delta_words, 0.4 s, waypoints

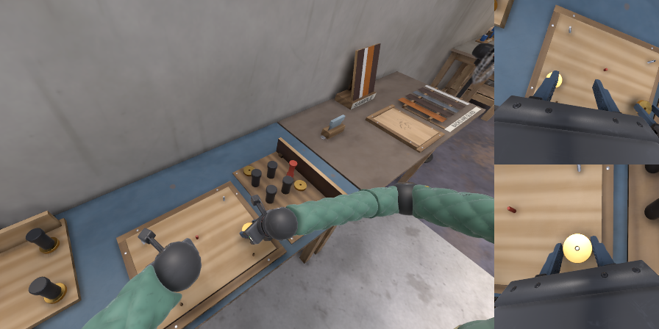R 32 740 378, -38 85 36, 69 0 72, 52. L -188 637 237, -34 85 39, 76 0 66, 65. Base. Camera 795, 2 74 68, 100 -3 0

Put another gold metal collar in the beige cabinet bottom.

R down 24 close 10 L right 0 B500501500
